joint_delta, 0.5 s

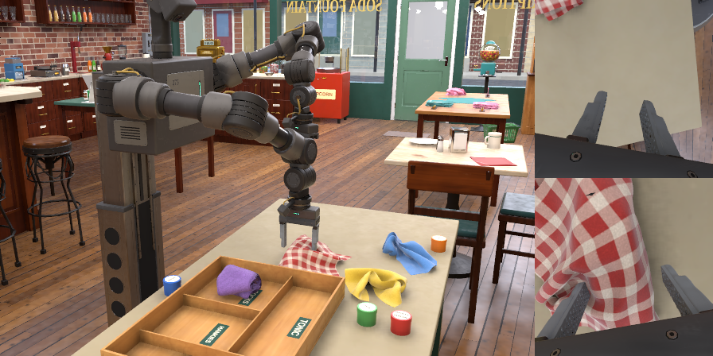R joints 87 0 -122 76 -58 4 78, 528 -47 48, 0 0 -100, -100 -1 0, 84. L joints 117 28 -122 124 -62 10 -118, 442 207 250, -1 0 -100, -87 49 1, 40. Torso joints 809. Base. Camera 1024 -1427 657, -38 88 -26, 92 40 0

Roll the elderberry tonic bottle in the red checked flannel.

R500500500501500499501460 B500500500
